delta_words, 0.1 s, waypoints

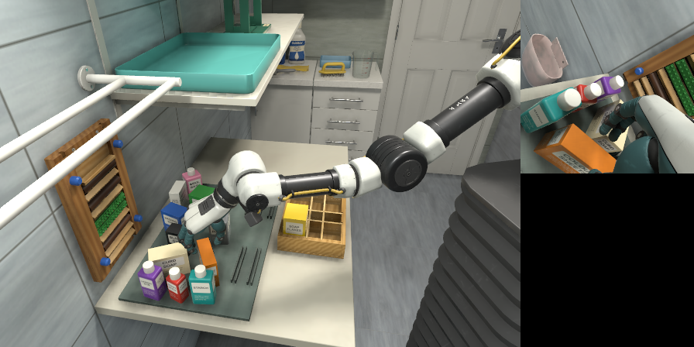R -143 582 611, -8 98 21, -94 0 -33, 42, tips 15 19 125, 24 75 125, 6 75 125, -10 40 66, -21 39 60. Base. Camera 696, -1 54 84, 100 2 0

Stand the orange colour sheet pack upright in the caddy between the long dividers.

R down 19 near 1 tipaway 0 open 1t500500500i500500500m500499500r500500500l499501499 B500500500
